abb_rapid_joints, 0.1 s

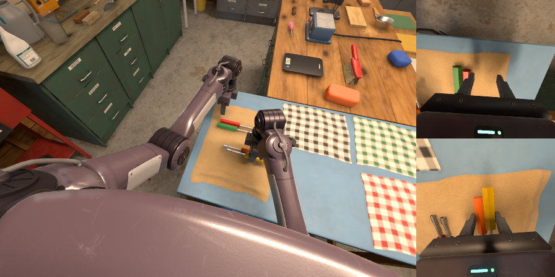R joints 7 -3 -23 103 2 -111 -68, 444 -70 924, -1 1 -100, -100 1 1, 43. L joints 44 -9 -9 51 -7 -96 -72, 641 86 930, -1 1 -100, 100 -2 -1, 50. Torso joints 822. Base. Camera 122 18 1517, 50 14 -86, 27 -96 0
T_ROB_R: MoveAbsJ [6.6,-2.6,-22.8,103.4,1.9,-110.5,-68.1], vmax, fine, tool0;
T_ROB_R: g_MoveTo 43.0;
T_ROB_L: MoveAbsJ [43.8,-9.3,-9.0,51.4,-6.6,-96.3,-71.6], vmax, fine, tool0;
T_ROB_L: g_MoveTo 50.3;
Set_torso [822.2];
Set_base [0.0,0.0,0.0];

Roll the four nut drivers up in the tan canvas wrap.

T_ROB_R: MoveAbsJ [6.6,-2.6,-22.8,103.5,1.9,-110.6,-68.1], vmax, fine, tool0;
T_ROB_R: g_MoveTo 37.2;
T_ROB_L: MoveAbsJ [49.7,-8.8,-7.2,42.2,-6.9,-92.1,-72.9], vmax, fine, tool0;
T_ROB_L: g_MoveTo 46.3;
Set_base [-0.1,0.0,0.0];
